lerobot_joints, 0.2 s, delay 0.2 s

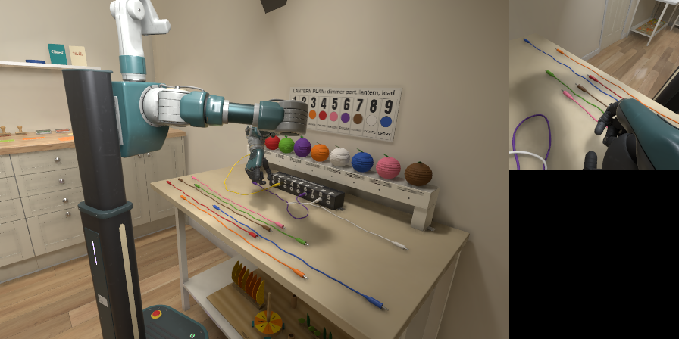R joints 83 64 -102 115 -90 112 63, 350 -335 96, 12 -45 -89, -99 -1 -13, 14, tips 17 26 107, 17 67 108, 6 44 74, -10 40 66, -21 39 59. Torso joints 708. Base. Camera -526 -763 442, 84 47 -29, 49 -87 2
{"j1.pos": 83.0, "j2.pos": 63.9, "j3.pos": -101.7, "j4.pos": 114.6, "j5.pos": -89.8, "j6.pos": 111.8, "j7.pos": 63.2, "grip.pos": 15, "thumb_x.pos": 16.9, "thumb_y.pos": 26.3, "thumb_z.pos": 106.9, "index_x.pos": 17.5, "index_y.pos": 67.1, "index_z.pos": 107.8, "middle_x.pos": 6.5, "middle_y.pos": 43.7, "middle_z.pos": 73.8, "ring_x.pos": -9.7, "ring_y.pos": 40.4, "ring_z.pos": 65.8, "little_x.pos": -21.2, "little_y.pos": 38.9, "little_z.pos": 59.5, "t1.pos": 707.5, "forward.pos": 0.0, "left.pos": 0.0, "turn_left.pos": 0.0}

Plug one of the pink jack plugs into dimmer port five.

{"j1.pos": 87.2, "j2.pos": 76.6, "j3.pos": -112.9, "j4.pos": 113.4, "j5.pos": -85.9, "j6.pos": 106.8, "j7.pos": 63.0, "grip.pos": 15, "thumb_x.pos": 17.0, "thumb_y.pos": 26.2, "thumb_z.pos": 106.9, "index_x.pos": 17.5, "index_y.pos": 67.1, "index_z.pos": 107.7, "middle_x.pos": 6.5, "middle_y.pos": 43.8, "middle_z.pos": 73.9, "ring_x.pos": -9.8, "ring_y.pos": 40.7, "ring_z.pos": 64.9, "little_x.pos": -21.0, "little_y.pos": 38.9, "little_z.pos": 59.6, "t1.pos": 703.3, "forward.pos": -0.1, "left.pos": 0.0, "turn_left.pos": 0.0}
